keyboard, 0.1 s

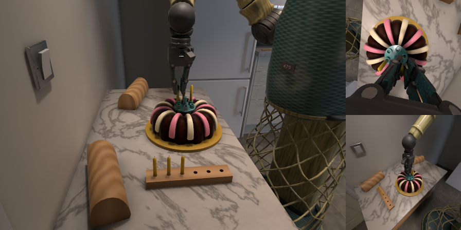R 26 284 762, -1 100 0, -99 -1 -12, 15. Base. Camera 462, 1 46 89, 100 -2 0

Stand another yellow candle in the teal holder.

> d1 r7 z7
